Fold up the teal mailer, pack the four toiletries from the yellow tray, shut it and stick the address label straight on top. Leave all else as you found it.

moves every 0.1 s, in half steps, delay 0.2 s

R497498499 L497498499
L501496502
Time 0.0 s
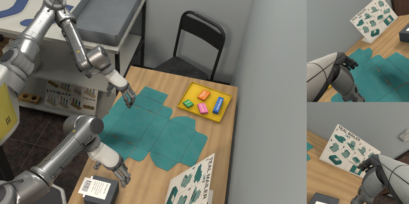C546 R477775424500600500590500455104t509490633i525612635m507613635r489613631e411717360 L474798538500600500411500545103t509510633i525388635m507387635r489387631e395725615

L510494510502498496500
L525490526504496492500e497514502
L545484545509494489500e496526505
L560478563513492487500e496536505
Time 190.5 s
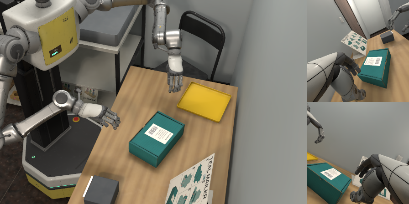C546 R469799503559581493575443467050t513518634i525584635m506584635r488585631e345803479 L536795561494598481481517597049t513482634i525416635m507416635r489416631e517744682

L494498499
hold
hold
hold
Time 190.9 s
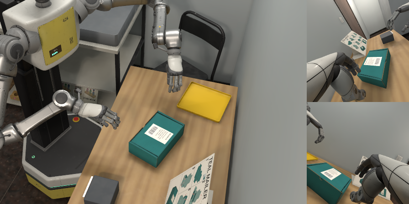C546 R469799503559581493575443467050t513518634i525584635m506584635r488585631e346803479 L535795561495598481481517597049t513482634i525416635m507416635r489416631e517744682

hold
hold
hold
hold
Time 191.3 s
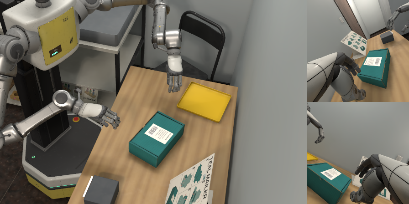C546 R469799503559581493575443467050t513518634i525584635m506584635r488585631e345803479 L535795561494598481481517597049t513482634i525416635m507416635r489416631e517744681

hold
hold
hold
hold
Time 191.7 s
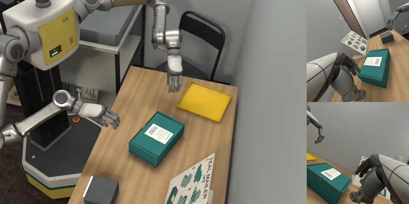C546 R469799503559581493575443467050t513518634i525584635m506584635r488585631e345803479 L535795561494598481481517597049t513482634i525416635m507416635r489416631e517744681

done
